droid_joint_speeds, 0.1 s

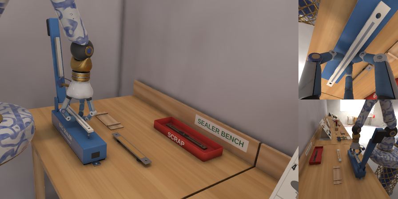R joints 17 23 21 133 -16 29 17, 377 14 86, -4 1 -100, 100 0 -4, 19, tips 0 -20 133, 13 10 131, -13 10 131. Torso joints 575. Base. Camera 57 -813 490, 57 75 -33, 81 -57 9

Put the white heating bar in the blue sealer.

[-0.01, 0.02, -0.02, 0.02, -0.02, -0.04, 0.01, 0.97, 0.000, 0.000, 0.000, 0.000, 0.000, 0.000, 0.000, 0.000, 0.000, 0.000, 0.000, 0.000, 0.00]
